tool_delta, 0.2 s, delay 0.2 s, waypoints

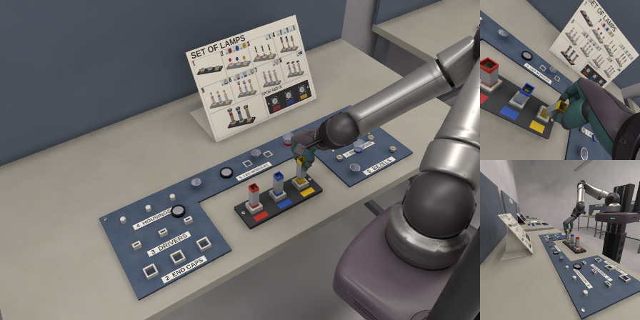R 143 869 861, 0 100 2, -52 -2 86, 6, tips 15 32 124, 15 61 125, 7 45 63, -10 43 56, -22 42 51. Camera 962, -2 70 71, 100 3 0

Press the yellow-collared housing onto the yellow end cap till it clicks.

R500500506500500500494t503527489i505473488m500500500r500500500l500500500
